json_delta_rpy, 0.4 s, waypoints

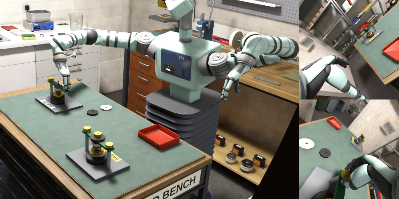R 573 -279 126, -1 -1 -100, 45 89 -1, 20, tips 14 25 104, 20 58 105, 5 57 105. L 397 460 281, 0 0 -100, -100 0 0, 81, tips 13 10 103, 18 -89 104, 3 -90 105. Camera 1547 995 767, -72 -57 -40, -64 76 7

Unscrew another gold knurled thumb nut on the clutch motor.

{"right": {"position": {"x": 1.0, "y": 0.2, "z": 0.0}, "rotation": {"roll": 0.5, "pitch": -0.3, "yaw": 32.5}, "grip": 0.24, "thumb": {"thumb_x": 0.1, "thumb_y": -1.0, "thumb_z": 0.1}, "index": {"index_x": 0.0, "index_y": 1.2, "index_z": 0.2}, "middle": {"middle_x": 0.0, "middle_y": 1.1, "middle_z": 0.1}}, "left": {"position": {"x": 0.1, "y": -0.1, "z": 0.0}}}
